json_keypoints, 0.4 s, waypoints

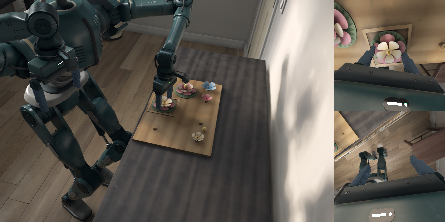R 293 -296 332, 0 0 -100, 0 -100 0, 110. L 378 141 43, 1 0 -100, -5 -100 0, 74. Base. Camera 814 -706 832, -33 67 -67, 87 49 5
{"right": {"points": [293.0, -296.2, 452.0, 293.1, -231.2, 332.0, 293.0, -361.2, 332.0]}, "left": {"points": [377.5, 141.8, 163.5, 376.1, 94.6, 43.6, 380.7, 188.1, 43.3]}, "base": [0.0, 0.0, 0.000]}

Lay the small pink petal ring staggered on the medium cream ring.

{"left": {"points": [380.0, 144.2, 179.5, 378.8, 97.0, 59.6, 383.0, 190.6, 59.3]}}
